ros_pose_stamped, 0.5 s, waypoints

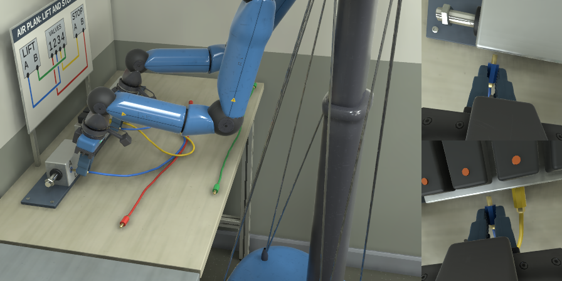R 554 160 61, 29 21 -93, 22 -96 -15, 14. L 497 410 61, 32 9 -94, 23 -97 -2, 14. Base. Camera -397 1483 925, 37 -78 -50, -90 -43 0
right_pose: {position: {x: 0.5541, y: 0.1605, z: 0.0610}, orientation: {x: -0.979, y: -0.097, z: -0.157, w: 0.092}}
right_gripper: {position: 0.0137}
left_pose: {position: {x: 0.4967, y: 0.4099, z: 0.0611}, orientation: {x: -0.980, y: -0.111, z: -0.164, w: 0.027}}
left_gripper: {position: 0.0137}
base: {forward: 0.0000, left: 0.0000, turn_left: 0.000}

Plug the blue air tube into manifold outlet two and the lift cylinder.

right_pose: {position: {x: 0.5751, y: 0.1650, z: 0.0613}, orientation: {x: -0.978, y: -0.097, z: -0.158, w: 0.092}}
right_gripper: {position: 0.0000}
left_pose: {position: {x: 0.5161, y: 0.4148, z: 0.0614}, orientation: {x: -0.980, y: -0.111, z: -0.163, w: 0.026}}
left_gripper: {position: 0.0000}
base: {forward: -0.0004, left: -0.0001, turn_left: 0.000}
